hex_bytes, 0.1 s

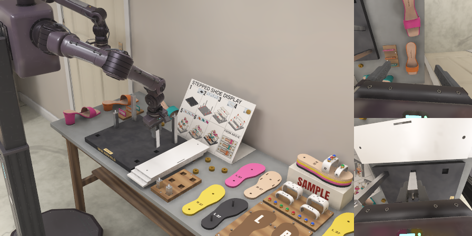R -90 966 1634, 1 98 21, -73 15 -67, 19. L -406 837 2157, 1 100 0, -56 0 83, 110. Base. Camera 1106, 0 48 88, 100 -1 0

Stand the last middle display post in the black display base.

7FA80C86F800800800FFF800800800800800800000800800800
